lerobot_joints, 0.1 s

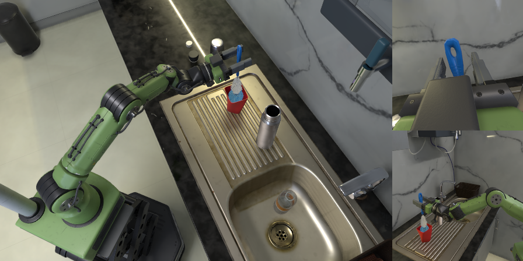R joints 26 54 15 71 37 -42 9, 637 -356 1137, 69 -71 12, -72 -69 0, 54. Torso joints 188. Camera -63 -536 1905, 43 25 -87, 39 -92 -7
{"j1.pos": 26.0, "j2.pos": 54.2, "j3.pos": 15.4, "j4.pos": 70.9, "j5.pos": 37.0, "j6.pos": -42.3, "j7.pos": 9.3, "grip.pos": 57, "t1.pos": 188.0}

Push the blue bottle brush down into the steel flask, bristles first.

{"j1.pos": 26.0, "j2.pos": 54.2, "j3.pos": 15.4, "j4.pos": 70.8, "j5.pos": 37.0, "j6.pos": -42.1, "j7.pos": 9.2, "grip.pos": 15, "t1.pos": 188.0}
